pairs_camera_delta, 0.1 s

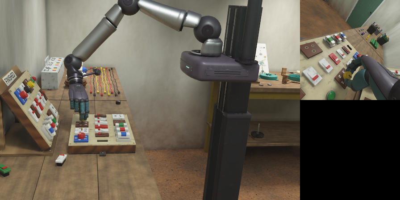R -285 68 1390, -7 96 28, 42 28 -86, 19, tips 15 28 125, 24 63 126, 6 62 125, -10 42 56, -22 41 51. Base. Camera 559, 6 -96 -28

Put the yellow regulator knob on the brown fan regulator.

position x=-1 y=+3 z=+1 rotation rx=+0.6 ry=+2.5 rz=-0.3 grip=-15 thumb thumb_x=+1 thumb_y=+13 thumb_z=-3 index index_x=-1 index_y=-7 index_z=-2 middle middle_x=+0 middle_y=-5 middle_z=-2 ring ring_x=+0 ring_y=-1 ring_z=+0 little little_x=+0 little_y=+0 little_z=+0 | base forward=+0 left=+0 turn_left=+0.0
